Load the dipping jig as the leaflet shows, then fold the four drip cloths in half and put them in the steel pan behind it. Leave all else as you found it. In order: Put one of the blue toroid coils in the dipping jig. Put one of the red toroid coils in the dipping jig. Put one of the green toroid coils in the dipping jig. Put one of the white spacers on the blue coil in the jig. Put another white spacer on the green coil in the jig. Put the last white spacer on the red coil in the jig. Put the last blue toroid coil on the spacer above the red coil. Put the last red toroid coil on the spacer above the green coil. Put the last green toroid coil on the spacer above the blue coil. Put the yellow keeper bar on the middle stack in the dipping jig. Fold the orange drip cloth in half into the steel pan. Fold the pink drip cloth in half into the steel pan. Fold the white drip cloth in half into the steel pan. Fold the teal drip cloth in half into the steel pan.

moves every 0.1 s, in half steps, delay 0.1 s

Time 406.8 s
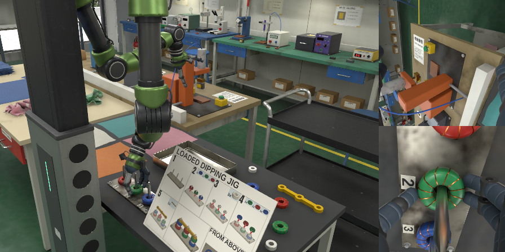C524 R451693538500600500556500583052t500463645i512533647m488532647e474593480 L506612671555567550451574455126t500575645i512426647m488426647e421589598

Rt500490500i500513500m500514500
Rm500511500
hold
hold
hold
hold
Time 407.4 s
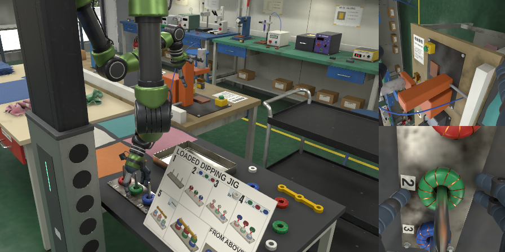C524 R451693538500600500556500583076t500453645i512546647m488546647e474593480 L506612671555567550451574455126t500575645i512426647m488426647e421589598

hold
R498480499t500506500i500495500m500495500
R498456499
R498424499t500506500i500495500m500495500
R501406498t500505500i500495500m500495500
R514402497501500498500t500501500i500499500m500499500
R532412496502502497500t500504500i500497500m500497500
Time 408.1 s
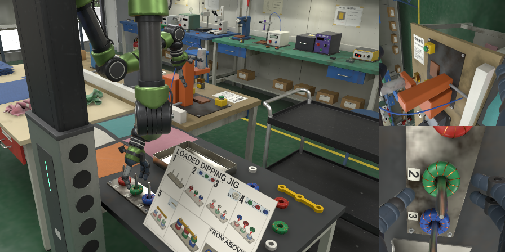C524 R450683538499600500556500583064t500460645i512541647m488541647e475592475 L506612671555567550451574455126t500575645i512426647m488426647e421589598

R562442494505504496500t500501500i500497500m500497500
R588472495506504495500t500505500i500496500m500496500
R607498493506506492500t500500501i500498500m500498500
R614510494506504492500t500499500
R616518490504504491500t500498500
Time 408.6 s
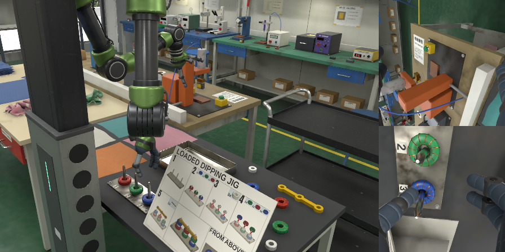C524 R464672538502600504557496582056t500464645i512537647m488537647e470590468 L506612671555567550451574455126t500575645i512426647m488426647e421589598

R617520489503504492500
R617520486503504492500
R618518484
R617514479500502493500
R616510476499502494500
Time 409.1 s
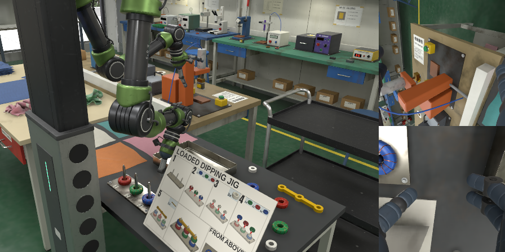C524 R488676536506600507560491580058t500462645i512537647m488537647e460591473 L506612671555567550451574455126t500575645i512426647m488426647e421589598

R615506470499504494500
R615502463
R611498455
R607494447498502499500
R602492437497502501500
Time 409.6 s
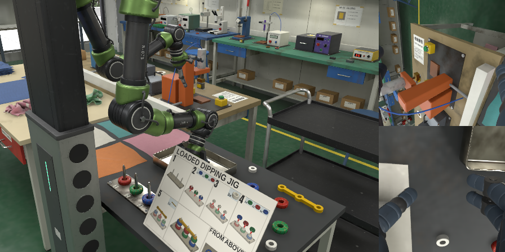C524 R512677530508599507561490578058t500462645i512537647m488537647e458593484 L506612671555567550451574455126t500575645i512426647m488426647e421589598

R599490430496504502500
R592494423495504504500
R588500418495504504500
R582516416494504505500
R580530416494504505500
